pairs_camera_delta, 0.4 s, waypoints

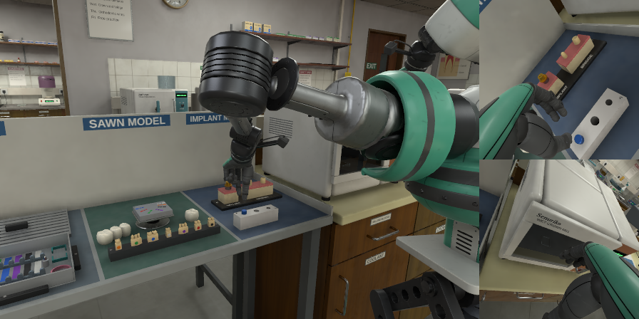R 455 -144 925, -2 97 24, -14 -24 96, 96, tips 15 -12 123, 21 106 124, 4 106 125, -13 107 122, -28 104 102. L 10 99 899, -1 97 25, 18 25 -95, 25, tips 15 -27 125, 24 -67 126, 7 -67 125, -10 -40 66, -22 -39 60. Base. Camera 411, 2 -97 -24

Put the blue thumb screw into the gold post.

R: position x=+0 y=+0 z=+0 | L: position x=+5 y=+18 z=-13 rotation rx=-0.6 ry=+0.8 rz=+0.1 thumb thumb_x=+0 thumb_y=+0 thumb_z=+0 index index_x=+0 index_y=+0 index_z=+0 ring ring_x=+0 ring_y=+0 ring_z=+0 little little_x=+0 little_y=+0 little_z=+0 | base forward=+0 left=+0 turn_left=+0.0
